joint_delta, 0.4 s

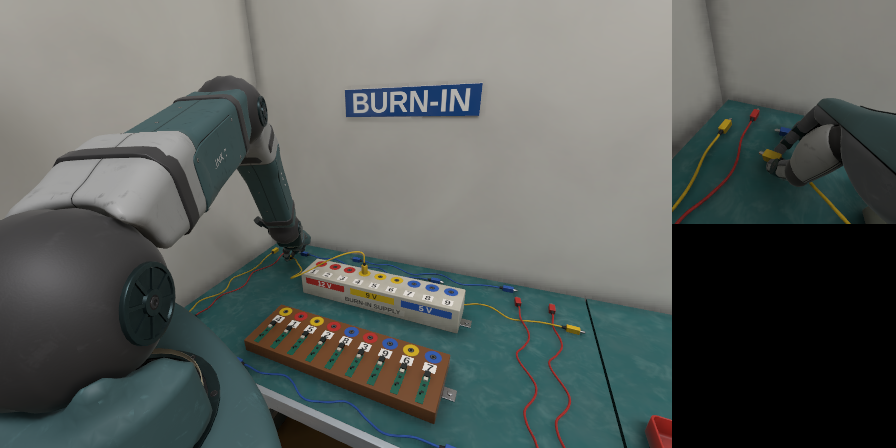R joints -41 70 77 -16 45, 578 501 34, -5 53 -85, 99 12 2, 2, tips 15 34 124, 16 57 125, 6 44 65. Torso joints 713. Base. Camera 62 -236 508, 64 66 -39, 70 -71 -6

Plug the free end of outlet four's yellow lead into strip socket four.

R497482472593416498t501505499i501495499m500500500 B500500500
